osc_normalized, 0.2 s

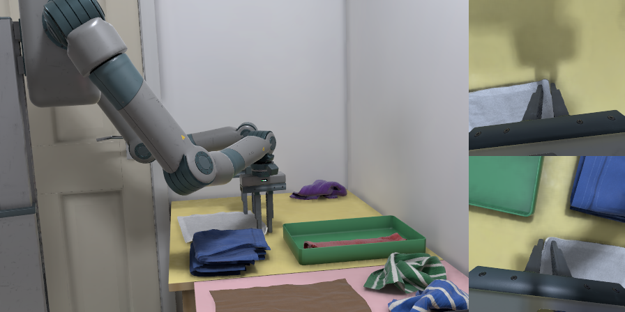R 568 -76 775, 0 0 -100, -99 16 0, 19. L 601 138 776, -1 0 -100, 99 -16 -1, 19. Base. Camera 6 -1509 1267, 31 93 -17, 94 -32 -5

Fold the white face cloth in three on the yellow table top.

[-0.013, 0.003, -0.005, 0.000, 0.000, 0.000, 0.75, -0.018, 0.004, -0.005, 0.000, 0.000, 0.000, 0.77, 0.000, 0.000, 0.000]
